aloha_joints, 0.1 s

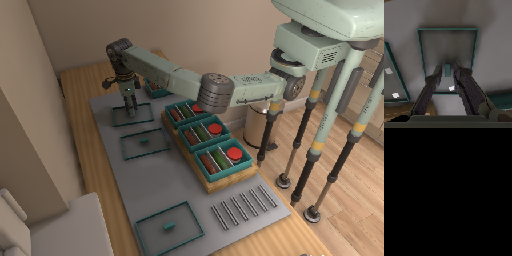R joints -19 107 89 83 74 93 -52, 749 -230 37, 0 0 -100, -21 -98 0, 24. Torso joints 572. Base. Camera 897 640 715, -31 -67 -67, -90 43 0
[-0.329, 1.861, 1.556, 1.443, 1.285, 1.624, -0.912, 0.20, 0.572, 0.000, 0.000, 0.000]

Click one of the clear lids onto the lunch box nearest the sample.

[-0.328, 1.861, 1.556, 1.441, 1.286, 1.624, -0.911, 0.20, 0.572, 0.000, 0.000, 0.000]
